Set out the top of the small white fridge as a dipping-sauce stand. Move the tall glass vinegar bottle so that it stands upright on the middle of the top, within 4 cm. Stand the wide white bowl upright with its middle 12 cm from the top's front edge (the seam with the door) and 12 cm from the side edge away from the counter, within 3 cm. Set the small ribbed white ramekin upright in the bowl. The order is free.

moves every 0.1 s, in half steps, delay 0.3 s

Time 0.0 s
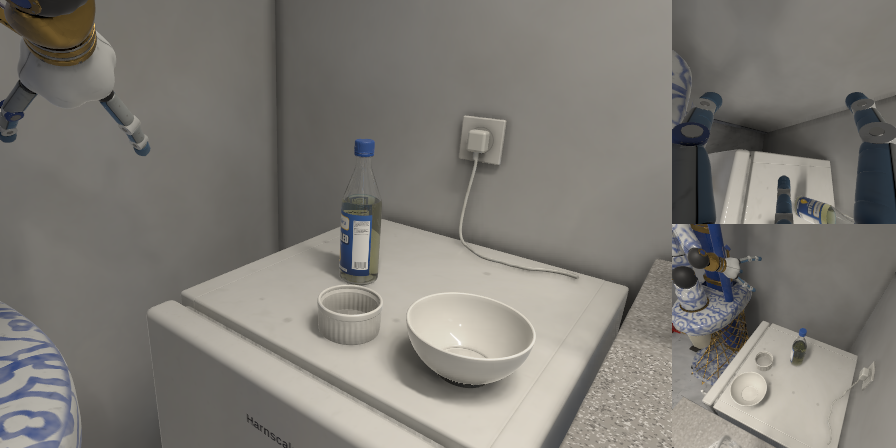C520 R424519397466552579579471554142t500418647i571541647m429541647e379451316

hold
R505506498497504501500
R515516497489508503500
R527530496481516506500
R537540495476522507500
R548550491471530507500
R560560489464536508500
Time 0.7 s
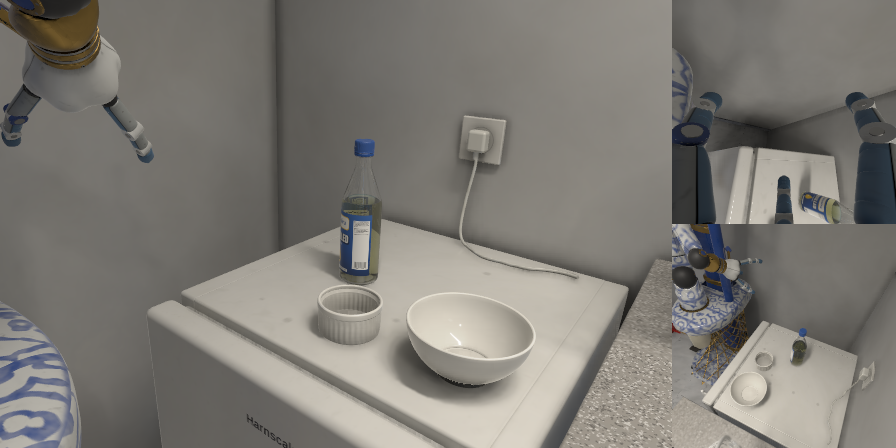C520 R427523396469556577583476551142t500418647i571541647m429541647e380451317

R572564488462542507500
R580564490464548504500
R587562490469552499500
R592556492472554497500
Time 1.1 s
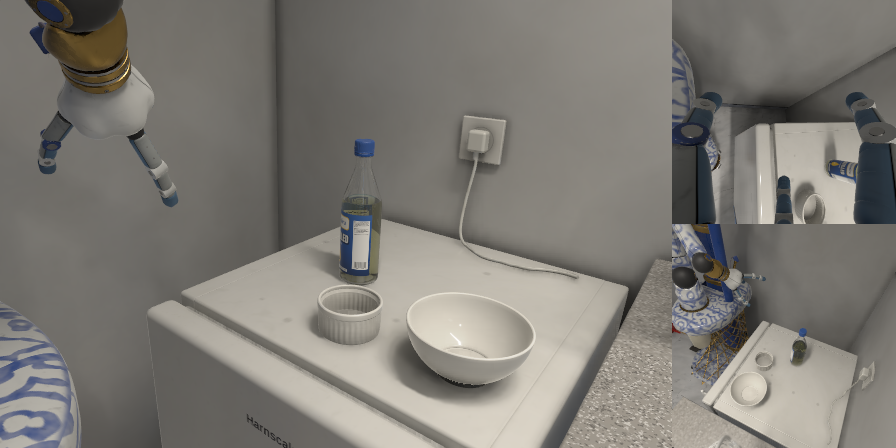C520 R439535394483572567594492532142t500418647i571541647m429541647e388449320

R600548499480558491500
R604540508489560487500
R608528519499560484500
R607516532509558482500
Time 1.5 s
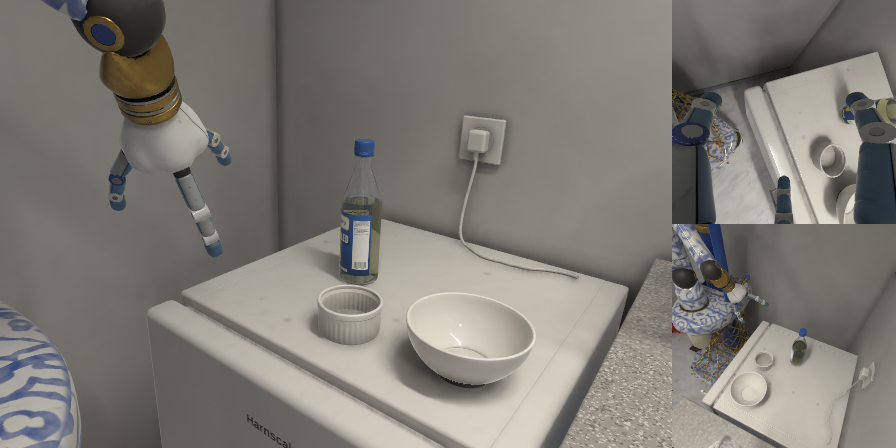C520 R460548393507584554600495495142t500418647i571541647m429541647e401449322

R600504546521552482500
R587494558532546483500
R570490560535538485500
R554486560536530487500
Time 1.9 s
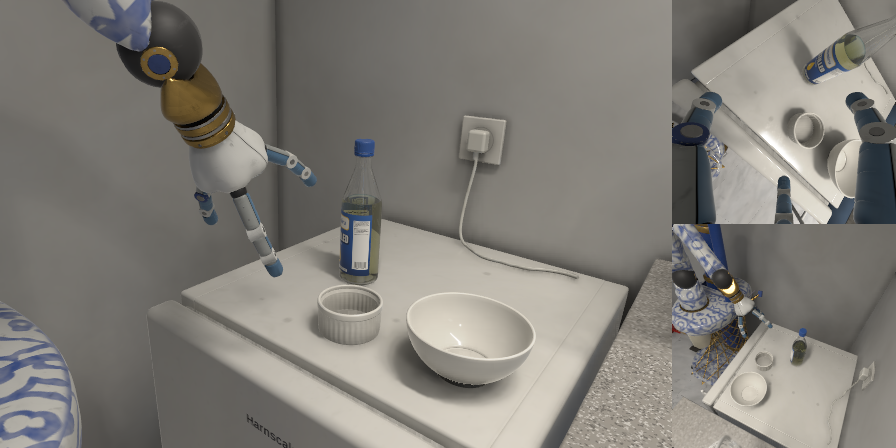C520 R483552399536579549589488455142t500418647i571541647m429541647e416451324

R542490557532520490500
R535500553527514492500
R528512542519508494500
R521520529511504497500
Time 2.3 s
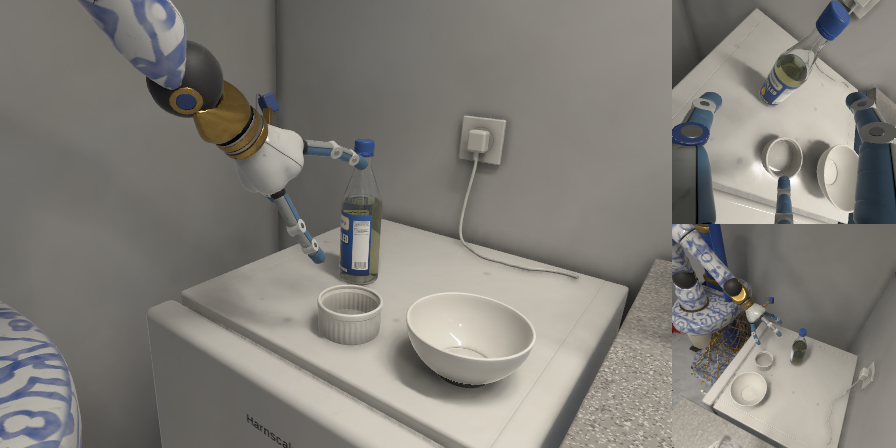C520 R496550412553563557575495435142t500418647i571541647m429541647e431456325

R512518516
hold
hold
hold
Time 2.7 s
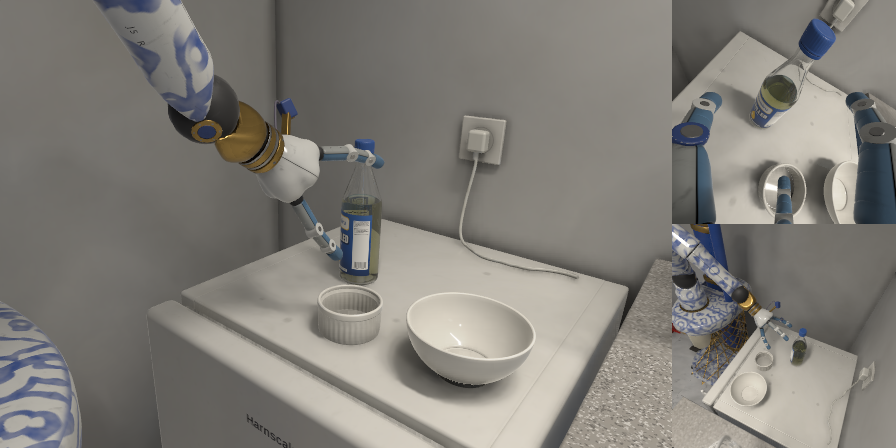C520 R501553418557557559572500431142t500418647i571541647m429541647e442462326

R501500503
R508508511
R516516517
R526526527
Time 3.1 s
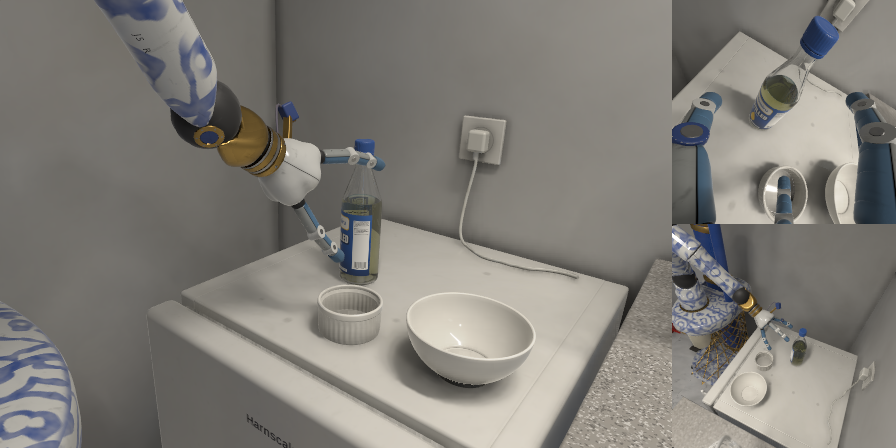C520 R501554419557557560573500431142t500418647i571541647m429541647e443462326

R533532536
R538538543
R542540545
R537538545
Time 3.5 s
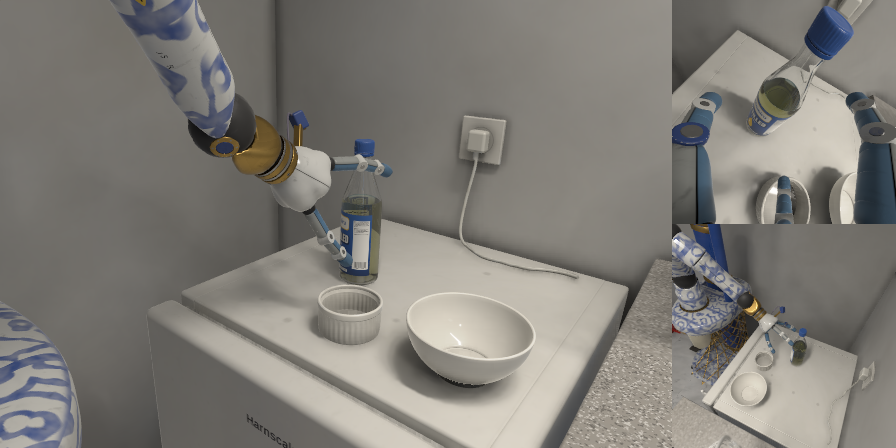C520 R506559424557557560573500431142t500418647i571541647m429541647e450468331

R530534541
R524528535500500500500
R518522530
R513516523
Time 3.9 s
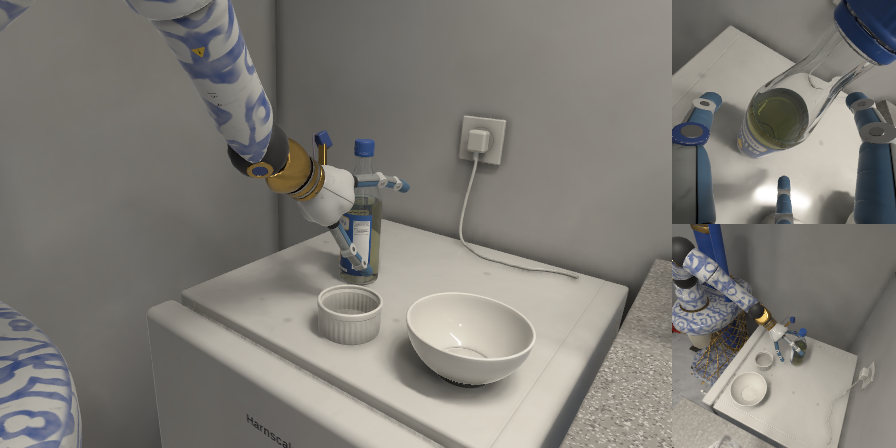C520 R514567434556557560573500431142t500418647i571541647m429541647e457478339

R508512515
R505506507
R502502501
hold
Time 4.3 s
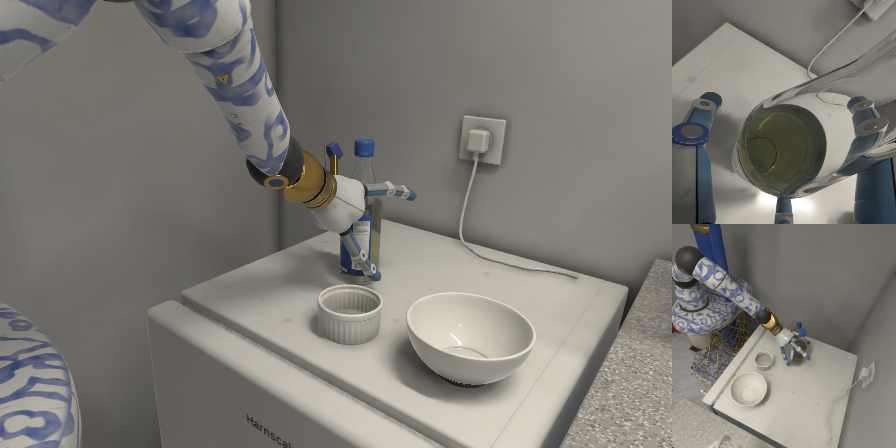C520 R517571439556557560573500431142t500418647i571541647m429541647e460482343

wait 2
Rt500502499i499499499m501499499
Rt500508502i490494503m510494503
Rt500526507i482490505m518490505
Rt500526506i482490504m518490504
Rt500526504i482490503m518490503
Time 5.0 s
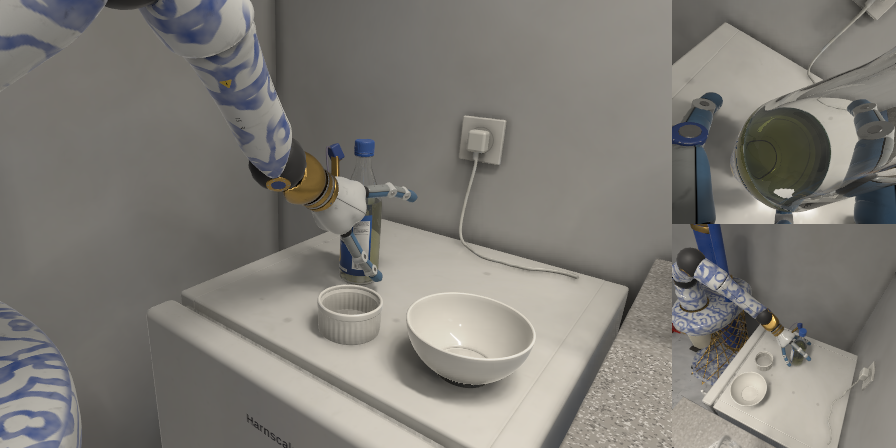C520 R517571439556557560573500431141t500421647i568539647m432539647e460483344

Rt500526501i482490501m518490501
Rt500526499i482490500m518490500
Rt500526496i484490499m517489499
Rt500527494i485490498m515486498
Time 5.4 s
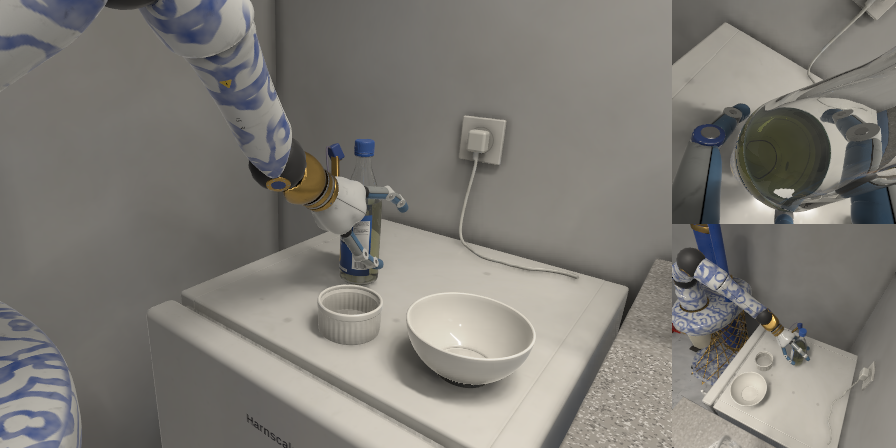C520 R517571439556557560573500431084t500456654i545526652m454528652e460483344

Rt500528493i486489498
R501498498t500529492i490490498m513484498
Ri499494500m512484499
R501496498t500523495i502495501m512483499
